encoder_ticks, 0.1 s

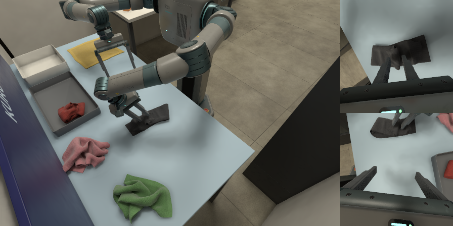R joints 87 36 -75 122 93 -82 26, 508 -53 149, 6 34 -94, 87 -48 -12, 125. L joints 101 18 -119 77 119 -93 114, 595 165 43, -41 22 -88, 79 -40 -47, 36. Torso joints 612. Base. Camera 944 610 765, -48 -39 -79, -63 78 0
3043,2457,1193,3438,3107,1111,2347,125,3197,2250,693,2924,3397,986,3348,36,612,0,0,2048

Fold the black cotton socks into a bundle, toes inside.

3043,2457,1193,3438,3107,1111,2348,125,3223,2281,706,2965,3376,1042,3400,36,612,0,0,2048
